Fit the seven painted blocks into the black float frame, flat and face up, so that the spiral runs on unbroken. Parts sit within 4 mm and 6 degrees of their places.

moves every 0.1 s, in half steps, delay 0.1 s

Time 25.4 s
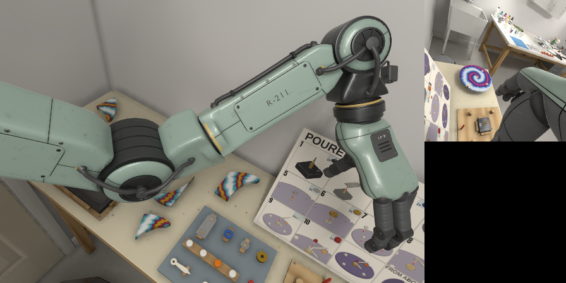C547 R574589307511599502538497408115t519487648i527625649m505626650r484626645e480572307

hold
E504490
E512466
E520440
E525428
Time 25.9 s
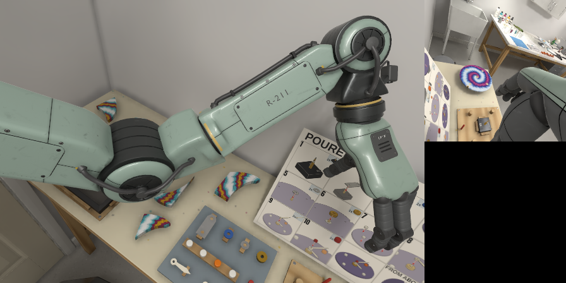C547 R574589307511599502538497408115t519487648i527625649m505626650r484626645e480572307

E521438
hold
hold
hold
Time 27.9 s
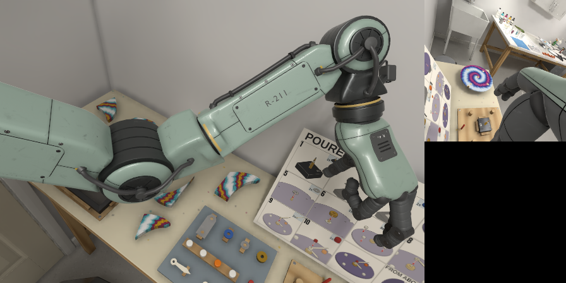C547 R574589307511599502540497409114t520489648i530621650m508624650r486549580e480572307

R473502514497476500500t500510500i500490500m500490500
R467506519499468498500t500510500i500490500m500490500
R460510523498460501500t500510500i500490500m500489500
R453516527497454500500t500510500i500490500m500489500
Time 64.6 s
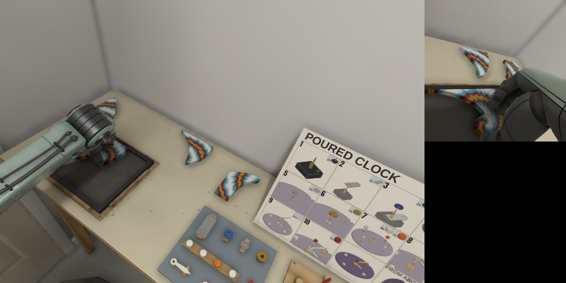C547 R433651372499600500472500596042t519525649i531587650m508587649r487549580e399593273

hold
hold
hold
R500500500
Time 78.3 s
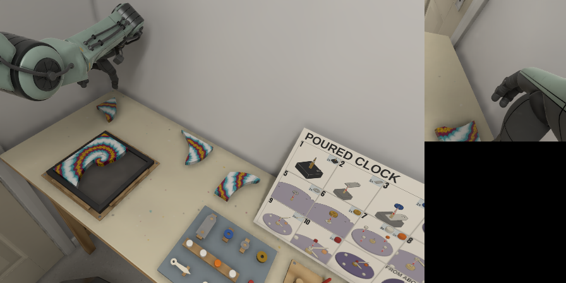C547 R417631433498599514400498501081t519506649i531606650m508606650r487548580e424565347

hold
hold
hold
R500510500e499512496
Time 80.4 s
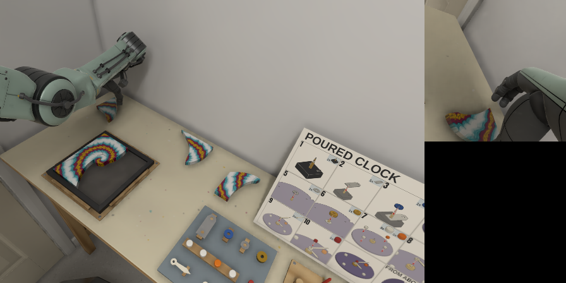C547 R418652435499599516400499502081t519506649i531606650m508606650r487548580e425582349

R501530502500502500500
R500522500
R499514498t501504500i500496500m500497500
Rt501507500i500493500m500493500
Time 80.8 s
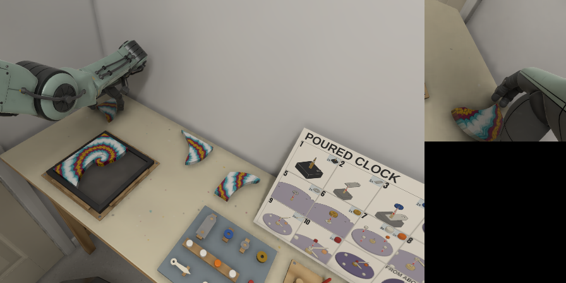C547 R418658436499599516400499503081t519506649i531606650m508606650r487548580e425580351

Rt500510500i500490500m500490500
Rt500511500i500489500m500489500
Rt500505500i500494500m500494500
Rt500502500i500501500m500500499r500500499
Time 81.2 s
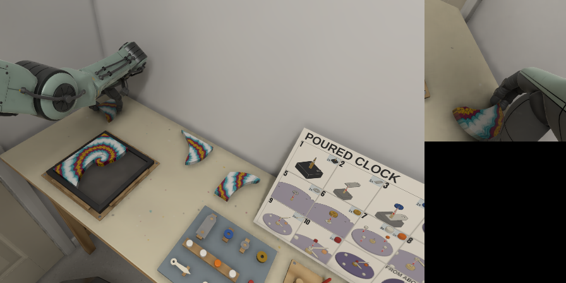C547 R418659436499599516400499503063t519515649i531596650m508597650r487548580e425580351

Rt500507500i499501500m500498499r500500497
Rt500510499i499499500m500497499r500500496
R500492500t500508499r500500496
R500478500t500510499i499494500m500492499r500500497
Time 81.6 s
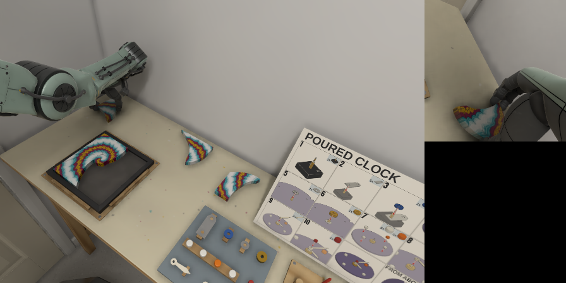C547 R418659435499599516400499503061t520516649i531596650m508598650r487548576e425580351

R504468495501504502500r500500497
R508462484501510502500r500501497
R513462473500516500500t500510499i500496499r500501497
R519470464500524500500r500501497
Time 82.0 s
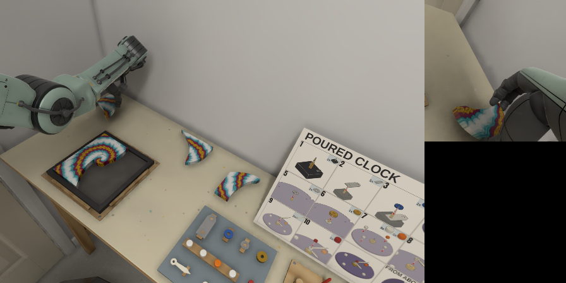C547 R419651433500599516400498508060t520516649i531594650m507597650r487549572e425585346

R523478457500530500500
R524486448500534500500r500501497
R529494440500540500500
R534500434498546501500
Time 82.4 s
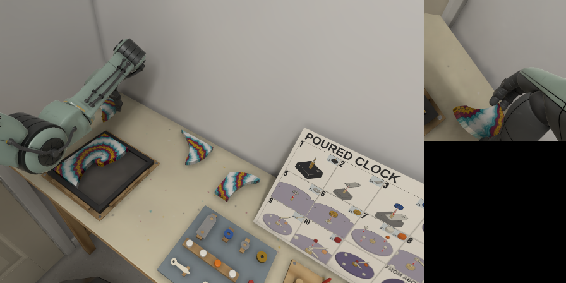C547 R424647423504599516405498532060t520516649i531593650m507597650r487550569e423596331

R538500426498550501500i499498500r500501499
R542500418500556500500
R543502415500558500500
R542502418500556500500
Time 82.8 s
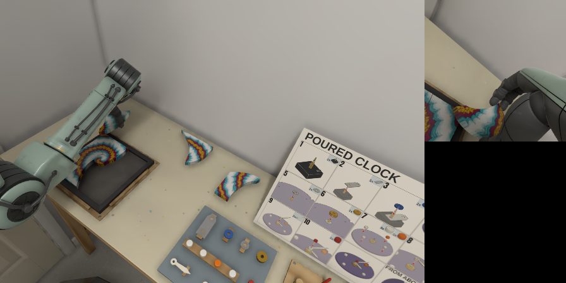C547 R433647406509599514426498567060t520517649i531594650m507597650r486551567e418607309

R541502424499552498500
R538502429499550498500
R533502437499544498500
R531504443499538498500
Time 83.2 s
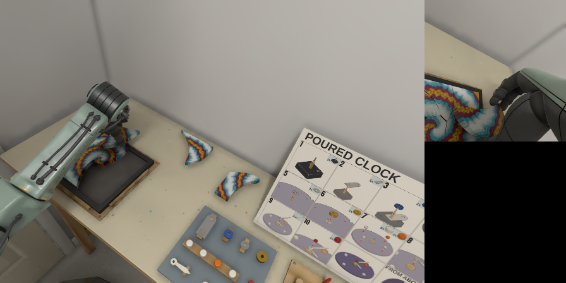C547 R442647389513599509458497591060t520517649i531594650m507597650r486551567e409612289

R527506451499534498500
R523506459500530500500
R518508467500524500500
R515512472499520498500
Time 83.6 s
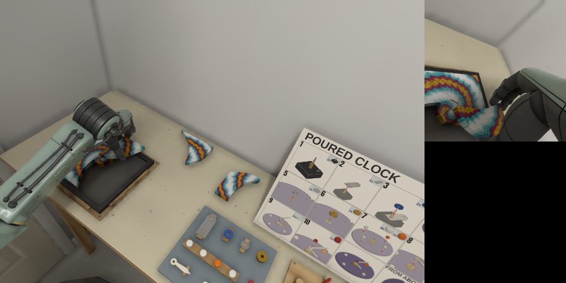C547 R448648378515599506482497598060t520517649i531594650m507597650r486551567e403612279

R510516483499512498500
R506516491499506498500
R502510496
hold
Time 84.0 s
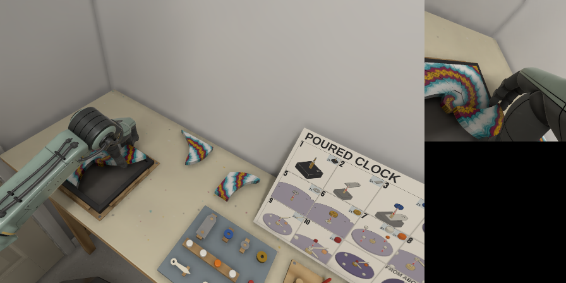C547 R450651375516599504490498599060t520517649i531594650m507597650r486551567e400612275

hold
hold
R502500499500496500500t499509499m501493499
R503502498500494500500t499508499m501494499
R503504498500496500500i499498500
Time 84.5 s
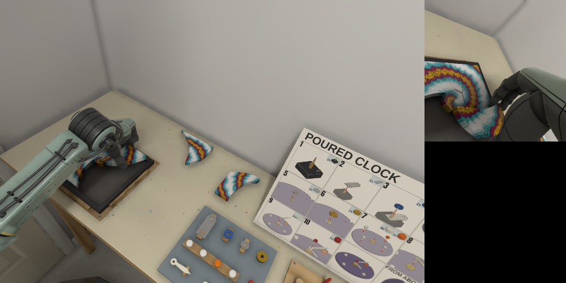C547 R450651375516599504489498599060t520516649i531594650m507597650r486551567e400612275

R502506499m501494499
R499506498t499508500
Rt499507500
R498502501i499499500
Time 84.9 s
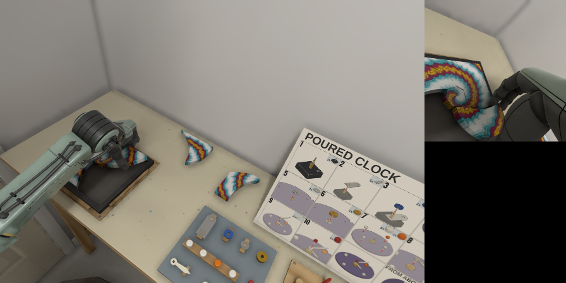C547 R450652374516599504487498599060t519516648i531594650m508597650r486551567e400612275

hold
R500500503500502500500t500508499
Rr500500501
Rt501508499
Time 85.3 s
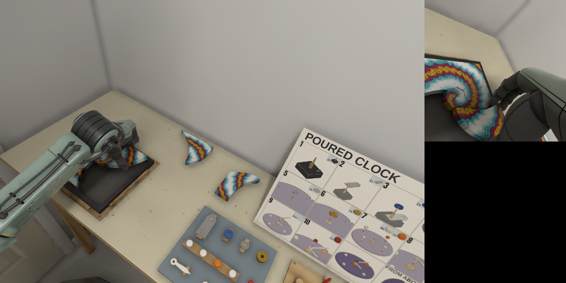C547 R450652375516599504488498599060t518516649i531594650m508597650r486551567e400612274

hold
hold
R498500501498502501500
R498500501498504501500
